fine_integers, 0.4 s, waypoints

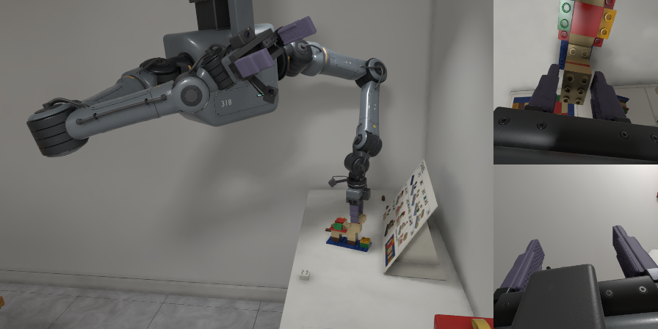R 583 -264 808, 97 -3 23, 6 -93 -36, 94. L 201 368 124, 0 0 -100, -37 93 0, 43. Base. Camera 1076 -701 848, -78 53 -34, 59 80 -10
58307,-26431,80774,-17598,3644,-22315,9400,20094,36792,12394,5914,-30851,64,4273,0,0,0

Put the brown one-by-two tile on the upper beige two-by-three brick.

58305,-26427,80763,-17600,3646,-22312,9400,17835,36952,15119,3002,-31265,70,4973,-5,-28,0
